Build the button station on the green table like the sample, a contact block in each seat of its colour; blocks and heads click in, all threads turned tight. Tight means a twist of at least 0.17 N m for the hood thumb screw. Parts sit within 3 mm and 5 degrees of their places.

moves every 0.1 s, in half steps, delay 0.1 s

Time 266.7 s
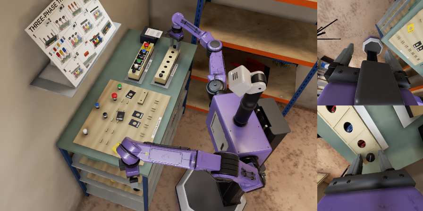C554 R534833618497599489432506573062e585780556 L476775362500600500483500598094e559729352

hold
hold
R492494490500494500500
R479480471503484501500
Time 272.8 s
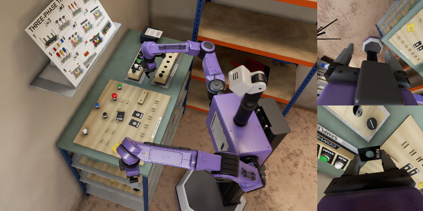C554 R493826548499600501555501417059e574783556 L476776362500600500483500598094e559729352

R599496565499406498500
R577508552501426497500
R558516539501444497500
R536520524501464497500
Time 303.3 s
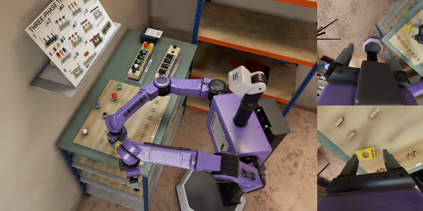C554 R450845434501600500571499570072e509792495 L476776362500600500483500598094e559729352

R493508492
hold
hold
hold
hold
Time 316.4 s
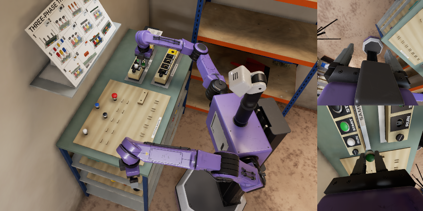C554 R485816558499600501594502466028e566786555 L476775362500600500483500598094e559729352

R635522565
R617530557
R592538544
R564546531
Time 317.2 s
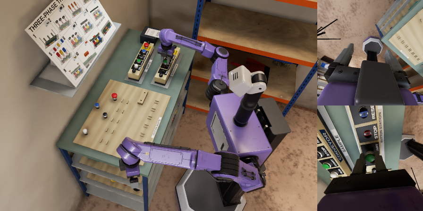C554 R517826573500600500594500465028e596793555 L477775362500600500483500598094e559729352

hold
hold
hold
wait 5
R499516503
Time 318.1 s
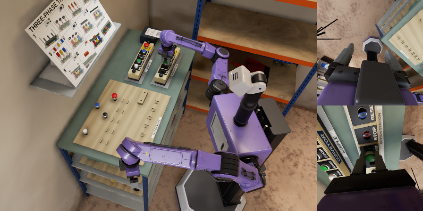C554 R517827573500600500594500465028e596794555 L476775362500600500483500598094e559729352

R499532504
R502536506
R501528504
R501524504500500500500
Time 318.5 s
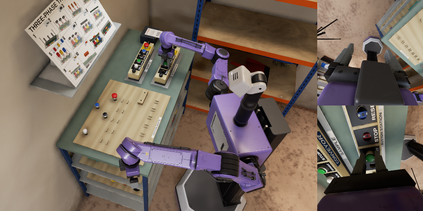C554 R517831574500600500594500466028e596795554 L477775362500600500483500598094e559729352

R500528506
R501532508
R501536508499500496500
R499536509
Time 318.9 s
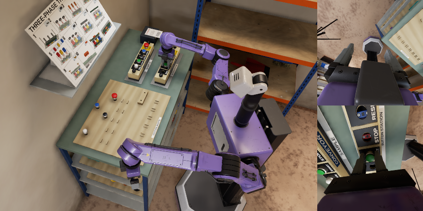C554 R517833574499600500594501466028e597796554 L477775361500600500483500598094e559729352

R501528508
R500514506500500500500
R501504504
R501500502
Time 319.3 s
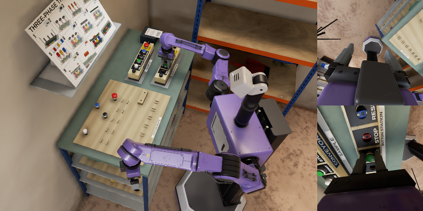C554 R517833574500600500594500466028e596796554 L477776361500600500483500598094e559729352

hold
hold
hold
R501500502500500500522
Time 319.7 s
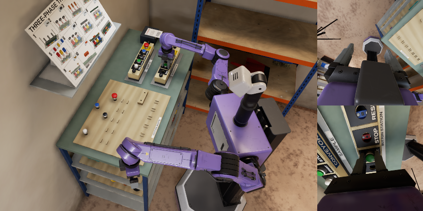C554 R517833574500600500594500466028e597796554 L477776362500600500483500598094e559729352

hold
R501500502
hold
R500494500
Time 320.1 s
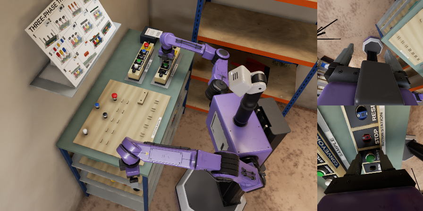C554 R517834574500600499594500466050e597796554 L476775362500600500483500598094e559729352

R499472498
R492448494
R462440469
R425450441
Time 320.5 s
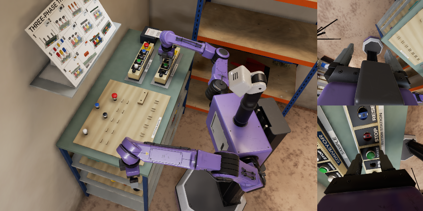C554 R517828574500600500594500466050e596794554 L476775362500600500483500598094e559729352

R391472417
R374492404
R368506400
R367514398
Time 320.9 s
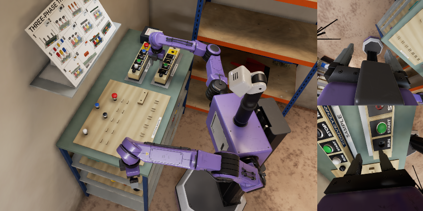C554 R499824561500600500594499466050e583789557 L476776362500600500483500598094e559729352

R367516398501498502500
R365518399
R365518399
R365520399
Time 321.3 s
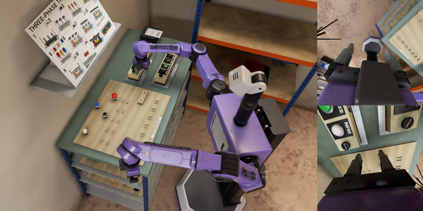C554 R476826544501600500594499466050e561786554 L477775362500600500483500598094e559729352

R365520399
R367520398
R374520404
R388524414501498502500
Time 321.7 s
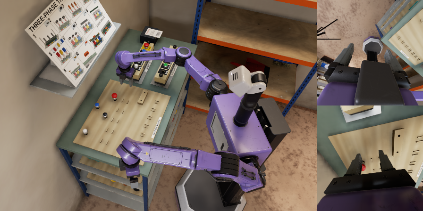C554 R454830527501600500594499466050e538783543 L476775362500600500483500598094e559729352

R411526433e421508413
R435528453
R462522475
R482512489
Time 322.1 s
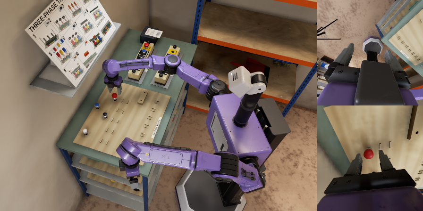C554 R439834516501600500594499467050e523783528 L476776362500600500483500598094e559729352

hold
hold
hold
hold
hold
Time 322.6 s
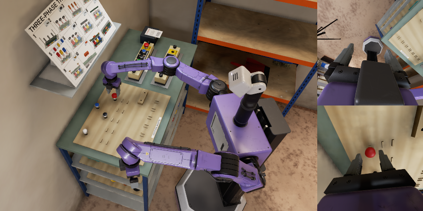C554 R437835516500600500594500467050e521784525 L476775362500600500483500598094e559729352

R501512502
R503528501
R503544501
R503548501
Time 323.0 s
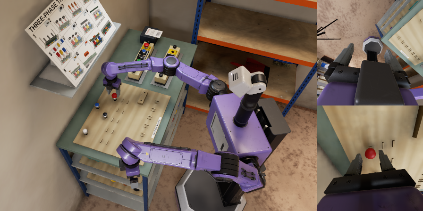C554 R438838516500600500594500467050e521784525 L477775362500600500483500598094e559729352

R500542500
R500530500
R500518500
hold
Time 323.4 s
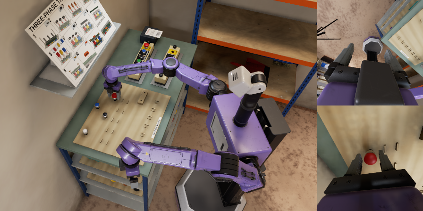C554 R438844516500600500594500467050e521787526 L476776362500600500483500598094e559729352

hold
hold
R500500500500500500472
hold
hold
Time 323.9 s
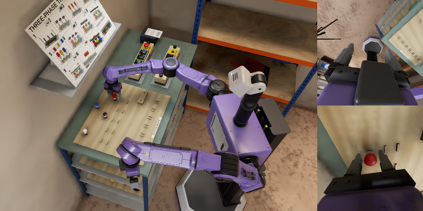C554 R438845516500600500594500467045e521787526 L476776362500600500483500598094e559729352

hold
R502496499
R503472501
R506442506
R520408521e521472524
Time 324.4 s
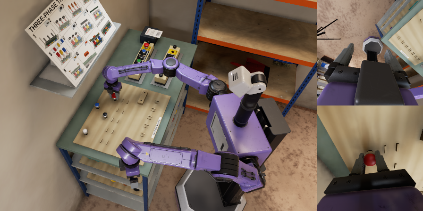C554 R438844516500600500594500467032e521787526 L476776362500600500483500598094e559729352

R537390538e530468538
R562394563e558470563
R585412587e578478579
R603444606500502500500e597496589
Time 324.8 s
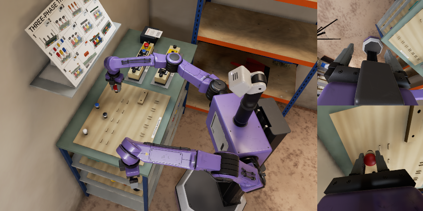C554 R443828521500600500594500467032e526781532 L476776362500600500483500598094e559729352

R613470618
R618488620
R619496622
R620500621
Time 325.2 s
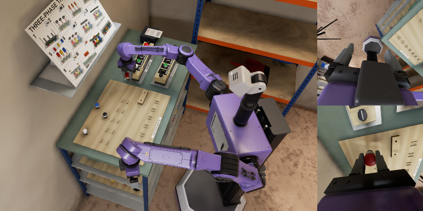C554 R461820539499600500594501466032e543782546 L476776362500600500483500598094e559729352

R620502621
R620502621
R619502622
R619502622499502498500e596522520
